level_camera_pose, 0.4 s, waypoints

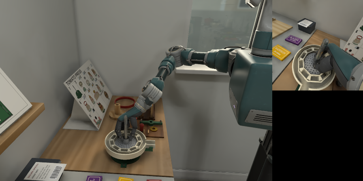R -32 528 663, -2 92 -39, -100 -2 0, 19, tips 15 29 124, 24 62 125, 6 63 126, -10 42 56, -22 42 51. Base. Camera 609, 1 42 91, 100 -2 0
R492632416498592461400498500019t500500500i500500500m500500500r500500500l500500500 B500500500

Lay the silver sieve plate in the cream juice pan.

R492632416499592462400499501021t500499500i500502500m500502500l501499501 B500499500
